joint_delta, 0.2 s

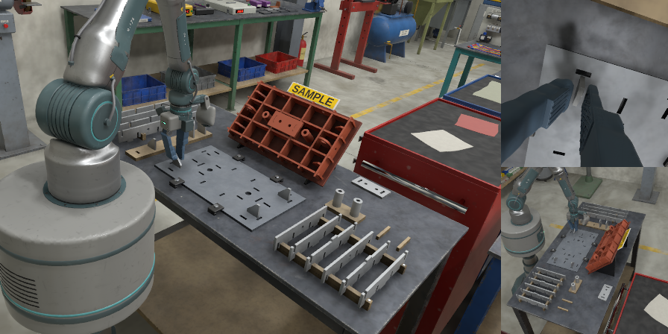R joints -6 34 128 1 18 110, 443 43 38, 0 0 -100, 97 -26 0, 15. Torso joints 255. Base. Camera -545 -656 692, 80 36 -49, 47 -88 12

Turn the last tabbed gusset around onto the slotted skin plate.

R497439500498562505500 B500500500
